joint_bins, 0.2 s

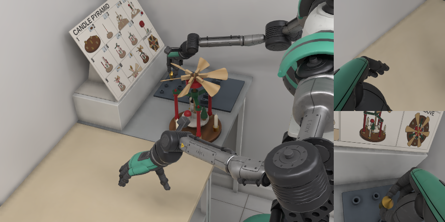R joints 32 30 -29 63 12 -55 64, 601 -362 89, 12 12 -99, 74 -67 1, 8, tips 15 30 124, 15 63 125, 7 44 68, -10 40 60, -21 39 55. L joints 63 92 -86 122 49 -41 49, 406 358 227, -1 0 -100, -100 0 1, 96, tips 15 12 123, 21 -106 124, 4 -106 125, -13 -107 122, -28 -104 102. Torso joints 442. Base. Camera 45 1028 1075, 31 -72 -62, -93 -35 -6

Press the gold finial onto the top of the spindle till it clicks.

120 144 130 171 140 104 124 0 128 128 128 128 128 128 128 128 127 128 128 127 128 129 127 128 128 128 128 128 128 128 255 128 128 128 128 128 128 128 128 128 128 128 128 128 128 128 128 128 128 128
